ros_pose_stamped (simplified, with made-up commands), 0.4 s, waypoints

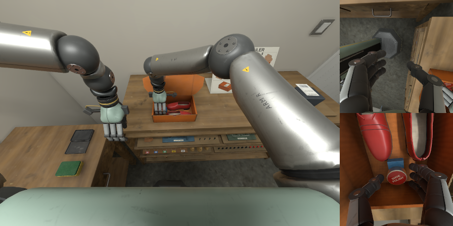R 589 58 42, 0 -1 -100, -100 -2 0, 59, tips 0 -38 145, 23 36 147, 0 39 147, -23 36 146. L 353 201 172, -21 0 -98, 98 0 -21, 47, tips 0 33 145, 23 -32 147, 0 -32 147, -23 -32 147. Base. Head 0 53. Camera 130 2 595, 60 0 -80, 0 -100 0
right_pose: {position: {x: 0.5891, y: 0.0580, z: 0.0415}, orientation: {x: 0.716, y: -0.698, z: 0.005, w: 0.003}}
right_gripper: {position: 0.0590}
right_thumb: {thumb_x: 0.0000, thumb_y: -0.0380, thumb_z: 0.1452}
right_index: {index_x: 0.0230, index_y: 0.0362, index_z: 0.1465}
right_middle: {middle_x: 0.0000, middle_y: 0.0387, middle_z: 0.1469}
right_ring: {ring_x: -0.0230, ring_y: 0.0360, ring_z: 0.1464}
left_pose: {position: {x: 0.3530, y: 0.2010, z: 0.1717}, orientation: {x: -0.703, y: -0.703, z: 0.073, w: 0.074}}
left_gripper: {position: 0.0470}
left_thumb: {thumb_x: 0.0000, thumb_y: 0.0331, thumb_z: 0.1447}
left_index: {index_x: 0.0230, index_y: -0.0315, index_z: 0.1471}
left_middle: {middle_x: 0.0000, middle_y: -0.0316, middle_z: 0.1469}
left_ring: {ring_x: -0.0230, ring_y: -0.0321, ring_z: 0.1467}
base: {forward: 0.0000, left: 0.0000, turn_left: 0.000}
head: {pan: 0.001, tilt: 0.921}

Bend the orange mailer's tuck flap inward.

right_pose: {position: {x: 0.5835, y: 0.0521, z: 0.1320}, orientation: {x: 0.716, y: -0.698, z: 0.005, w: 0.003}}
right_gripper: {position: 0.0582}
right_thumb: {thumb_x: 0.0000, thumb_y: -0.0385, thumb_z: 0.1452}
right_index: {index_x: 0.0230, index_y: 0.0368, index_z: 0.1464}
right_middle: {middle_x: 0.0000, middle_y: 0.0370, middle_z: 0.1469}
right_ring: {ring_x: -0.0230, ring_y: 0.0360, ring_z: 0.1462}
left_gripper: {position: 0.0475}
left_thumb: {thumb_x: 0.0000, thumb_y: 0.0333, thumb_z: 0.1447}
left_index: {index_x: 0.0230, index_y: -0.0316, index_z: 0.1470}
left_middle: {middle_x: 0.0000, middle_y: -0.0314, middle_z: 0.1468}
left_ring: {ring_x: -0.0230, ring_y: -0.0324, ring_z: 0.1467}
